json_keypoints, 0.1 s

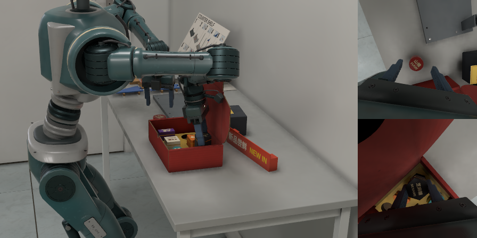R 380 -68 859, 18 -10 -98, -48 -87 0, 46. L 312 242 878, 9 18 -98, 89 -45 0, 74. Base. Camera -152 -1730 1594, 25 90 -36, 97 -26 1
{"right": {"points": [358.5, -55.7, 976.7, 395.8, -39.0, 859.2, 363.9, -96.6, 859.3]}, "left": {"points": [301.3, 220.6, 995.9, 354.3, 221.0, 878.4, 270.5, 263.6, 878.4]}, "base": [0.0, 0.0, 0.000]}

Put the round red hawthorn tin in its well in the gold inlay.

{"right": {"points": [358.6, -55.5, 971.7, 395.4, -40.4, 854.2, 364.3, -95.3, 854.3]}, "left": {"points": [300.4, 219.5, 986.9, 353.4, 219.9, 869.4, 269.6, 262.6, 869.4]}, "base": [-0.3, 0.1, 0.000]}
